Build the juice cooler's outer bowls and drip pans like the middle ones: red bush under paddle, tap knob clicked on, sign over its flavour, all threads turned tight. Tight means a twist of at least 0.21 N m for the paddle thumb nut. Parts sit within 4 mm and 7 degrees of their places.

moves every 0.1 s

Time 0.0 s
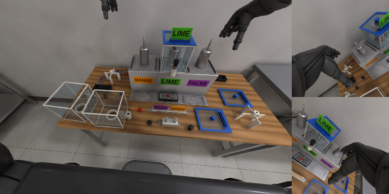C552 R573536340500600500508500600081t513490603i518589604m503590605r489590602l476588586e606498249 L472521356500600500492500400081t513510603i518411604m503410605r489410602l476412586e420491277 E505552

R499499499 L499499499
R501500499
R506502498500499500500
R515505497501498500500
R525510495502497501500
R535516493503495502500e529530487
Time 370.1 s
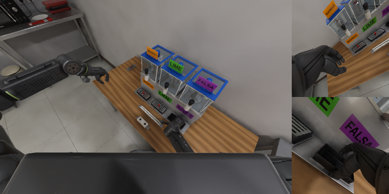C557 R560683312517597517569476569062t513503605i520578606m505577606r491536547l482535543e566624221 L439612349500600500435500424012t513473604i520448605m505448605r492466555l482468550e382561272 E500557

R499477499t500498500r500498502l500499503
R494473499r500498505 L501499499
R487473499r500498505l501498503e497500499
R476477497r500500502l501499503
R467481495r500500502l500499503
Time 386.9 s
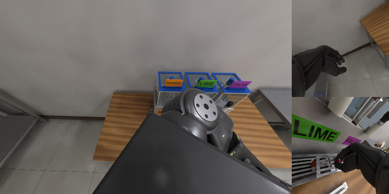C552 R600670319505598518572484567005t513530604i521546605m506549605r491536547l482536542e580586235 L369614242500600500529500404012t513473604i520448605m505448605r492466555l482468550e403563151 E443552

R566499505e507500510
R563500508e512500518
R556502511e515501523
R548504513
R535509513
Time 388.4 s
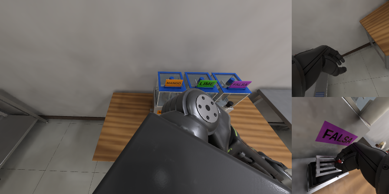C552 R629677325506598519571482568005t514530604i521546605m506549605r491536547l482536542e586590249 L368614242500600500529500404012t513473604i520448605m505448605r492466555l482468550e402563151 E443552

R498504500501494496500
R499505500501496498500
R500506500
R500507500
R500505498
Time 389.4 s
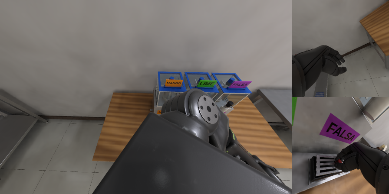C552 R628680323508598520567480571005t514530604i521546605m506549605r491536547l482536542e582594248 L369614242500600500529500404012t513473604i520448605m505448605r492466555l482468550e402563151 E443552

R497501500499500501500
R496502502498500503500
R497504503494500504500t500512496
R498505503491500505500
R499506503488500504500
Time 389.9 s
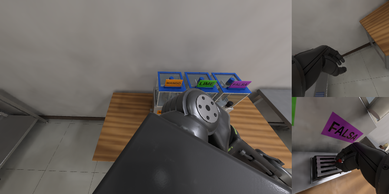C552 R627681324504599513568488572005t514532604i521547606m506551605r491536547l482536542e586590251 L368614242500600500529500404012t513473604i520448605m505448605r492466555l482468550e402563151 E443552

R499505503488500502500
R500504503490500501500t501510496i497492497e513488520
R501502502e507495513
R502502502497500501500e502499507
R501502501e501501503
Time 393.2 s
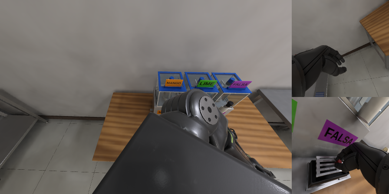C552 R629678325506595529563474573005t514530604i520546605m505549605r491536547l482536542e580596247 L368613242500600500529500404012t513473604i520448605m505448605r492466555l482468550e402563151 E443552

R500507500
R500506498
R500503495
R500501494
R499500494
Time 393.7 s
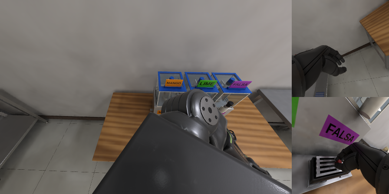C552 R629680324505595530563474573005t514530604i520546605m505549605r491536547l482536542e579598247 L368613242500600500529500404012t513473604i520448605m505448605r492466555l482468550e402563151 E443552

R499500496
R497500498
R497501500499500502500
R497502501498500503500
R499503503494500504500
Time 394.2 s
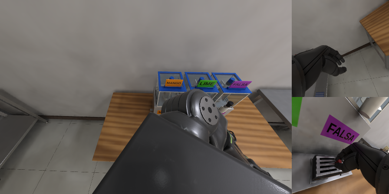C552 R628680323504596529563475573005t514530604i520546606m505549605r491536547l482536542e579597246 L369614242500600500529500404012t513473604i520448605m505448605r492466555l482468550e402563151 E443552

R500505503491500504500
R500505504488500504500
R500504503488500502500
R501502504491500501500
R502501504494500500500
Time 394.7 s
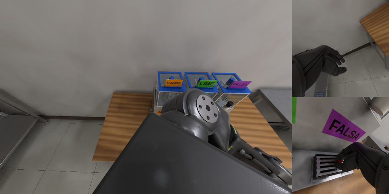C552 R628682324500599515564489576005t513530604i520546606m505549605r491536547l482536542e587590253 L368613242500600500529500404012t513473604i520448605m505448605r492466555l482468550e402563151 E443552

hold
hold
R501500500
hold
hold
Rt499510497i499495498m499494498 L500489500t500503500i500496500m500497500
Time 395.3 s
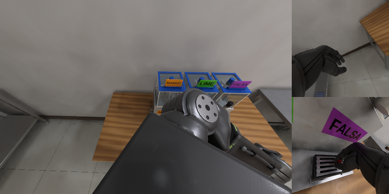C552 R628682325500599512564491576005t513530604i520546606m505549605r491536547l482536542e589589255 L368613242500600500529500404012t513473604i520448605m505448605r492466555l482468550e402563151 E443552

R500499501t500503499i500498499m500498499 L500478500t500509500i500491500m500491500
Rt500499500i500501500m500501500 L500469500t500514500i500486500m500486500
R500498500t500499500i500502500 L500469500t500513500i500487500m500487500
R500495500t500499500i499502500m500502500 L501479500
R500492499t500498500i500503500m500502500 L500489500
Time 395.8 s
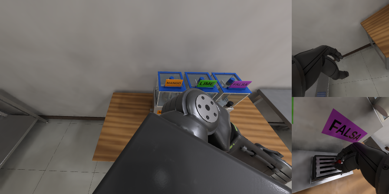C552 R628682325500599512564491576010t513528605i520549606m505551605r491536547l482536542e589589255 L368603242500600500530500404043t513488605i520433605m505433605r492466555l482468550e402560151 E443552

R499487499t500497500i500503500m500504500
R497484497m500502500
R494482493t500499500i500504500r500499503l500499503e496492481
R488482487l500499502e489497472 L501500500
R482484478i500502500r500499506l500499503e481500463
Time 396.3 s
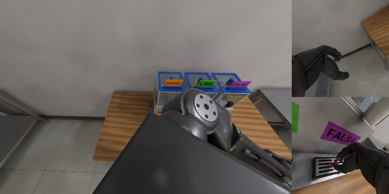C552 R626675323500599512564491576016t513525605i520553606m505554605r491535549l481535544e588586248 L368602242500600500530500404045t513489605i520432605m505432605r492466555l482468550e402560151 E443552

R477486470t500498500i500502500m500502500r500499504l501498505e476500458
R478487462t500492500i500507500m500508500r500500503e472498456
R484487459t499487500i500513500m500513500r500500502e471497458
R497486462t500488500i500512500m500512500r500500502e475496466
R505489474t500492500m500507500l500500501e484497479
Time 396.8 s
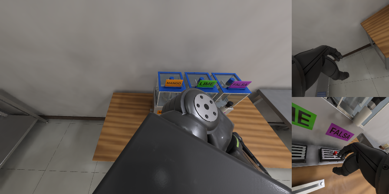C552 R619669308500599512564491576039t513514605i520565606m505566605r491534554l482533549e577585231 L369603242500600500530500404045t513489605i520432605m505432605r492466555l482468550e402560151 E443552

R507494487e493498491
hold
hold
hold
hold
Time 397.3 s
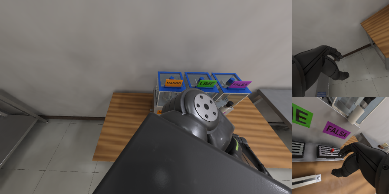C552 R620667304500599512564491576045t513510605i520568606m505568605r491534555l482533550e575584228 L369602242500600500530500404045t513489605i520432605m505432605r492466555l482468550e402560151 E443552

hold
hold
L500500501
L499500501
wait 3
B500500499
B498502493
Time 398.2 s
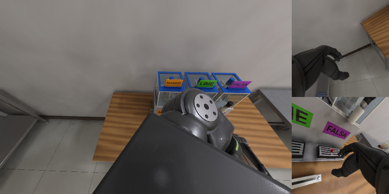C552 R620667304500599512564491576045t513510605i520568606m505568605r491534555l482533550e575584228 L368603242500600500530500404045t513489605i520432605m505432605r492466555l482468550e402560151 E443552

L501500501 B495505481
L501500500 B491509467
B487512454
B484516442
B482518433
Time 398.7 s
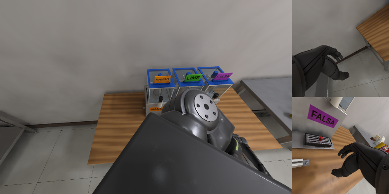C552 R621667304500599512564491576045t513510605i520568606m505568605r491534555l482533550e575584228 L368603242500600500529500404045t513489605i520432605m505432605r492466555l482468550e402560151 E443552

B480520426
B479521423
B479522421
B480521423
B481520427
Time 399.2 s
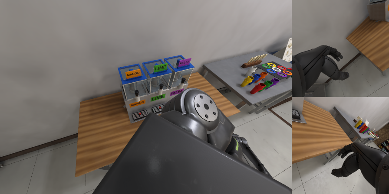C552 R620668304500599512564491576045t513510605i520568606m505568605r491534555l482533550e575584228 L368603242500600500529500404045t513489605i520432605m505432605r492466555l482468550e402560151 E443552

B483518435
B485515444
B488512456
B491508468
B495505483
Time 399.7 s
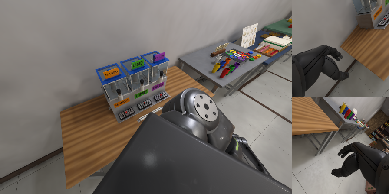C552 R620667305500599512564491576045t513510605i520568606m505568605r491534555l482533550e575584229 L368603242500600500530500404045t513489605i520432605m505432605r492466555l482468550e402560152 E443552

hold
hold
hold
hold
hold
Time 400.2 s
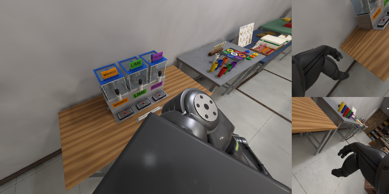C552 R621667304500599512564491576045t513510605i520568606m505568605r491534555l482533550e575584228 L368603242500600500529500404045t513489605i520432605m505432605r492466555l482468550e402560151 E443552

hold
hold
hold
hold
hold
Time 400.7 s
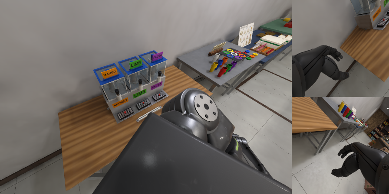C552 R620667304500599512564491576045t513510605i520568606m505568605r491534555l482533550e575584228 L368603242500600500530500404045t513489605i520432605m505432605r492466555l482468550e402560151 E443552

hold
hold
hold
hold
hold
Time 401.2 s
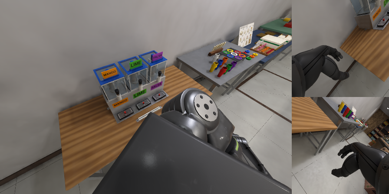C552 R620667304500599512564491576045t513510605i520568606m505568605r491534555l482533550e575584228 L368603242500600500530500404045t513489605i520432605m505432605r492466555l482468550e402560151 E443552

done
